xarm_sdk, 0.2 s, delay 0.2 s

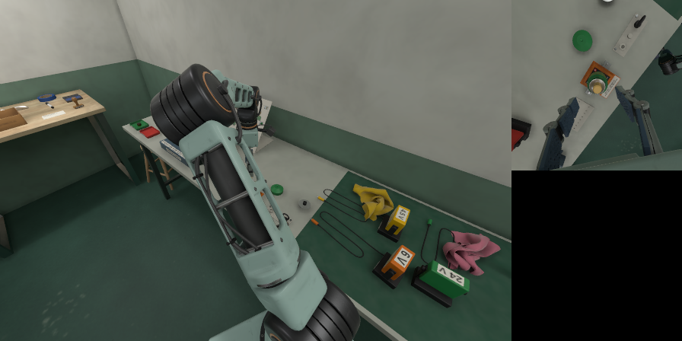R 569 -103 179, 1 -1 -100, -96 27 -2, 75. Base. Camera -2 103 691, 69 -28 -66, -38 -92 0
arm.set_servo_cartesian([568.7, -102.9, 179.1, -179.1, -0.2, -105.8])
arm.set_gripper_position(461)
base.move(0.0, 0.0, 0.0)

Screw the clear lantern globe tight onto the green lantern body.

arm.set_servo_cartesian([568.6, -103.1, 194.3, -179.6, -0.7, -69.2])
base.move(0.0, 0.1, 0.0)
